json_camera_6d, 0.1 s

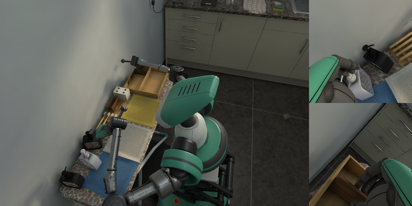R -122 -279 1666, 9 58 81, 20 -80 56, 20, tips 14 29 124, 21 64 126, 4 65 125, -12 65 121, -28 66 109. L -246 183 1054, 5 65 76, 95 20 -23, 96, tips 15 12 123, 21 -106 124, 4 -106 125, -13 -107 122, -28 -104 102. Base. Camera 1903, -5 -65 -76
{"right": {"position": [-0.122, -0.279, 1.666], "rotation": [-0.975, -0.114, 0.193, 0.205, -0.803, 0.560], "gripper": 0.020, "thumb": [0.014, 0.029, 0.124], "index": [0.021, 0.064, 0.126], "middle": [0.004, 0.065, 0.125], "ring": [-0.012, 0.065, 0.121], "little": [-0.028, 0.066, 0.109]}, "left": {"position": [-0.246, 0.183, 1.054], "rotation": [0.298, -0.737, 0.606, 0.953, 0.199, -0.227], "gripper": 0.096, "thumb": [0.015, 0.012, 0.123], "index": [0.021, -0.106, 0.124], "middle": [0.004, -0.106, 0.125], "ring": [-0.013, -0.107, 0.122], "little": [-0.028, -0.104, 0.102]}, "base": [0.000, 0.000, 0.000]}

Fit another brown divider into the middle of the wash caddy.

{"right": {"position": [-0.123, -0.280, 1.665], "rotation": [-0.975, -0.114, 0.193, 0.205, -0.803, 0.560], "gripper": 0.020, "thumb": [0.014, 0.029, 0.124], "index": [0.021, 0.064, 0.126], "middle": [0.004, 0.065, 0.125], "ring": [-0.012, 0.065, 0.121], "little": [-0.028, 0.067, 0.109]}, "left": {"position": [-0.246, 0.183, 1.054], "rotation": [0.298, -0.737, 0.606, 0.953, 0.199, -0.227], "gripper": 0.096, "thumb": [0.015, 0.012, 0.123], "index": [0.021, -0.106, 0.124], "middle": [0.004, -0.106, 0.125], "ring": [-0.013, -0.107, 0.122], "little": [-0.028, -0.104, 0.102]}, "base": [0.000, 0.000, 0.000]}
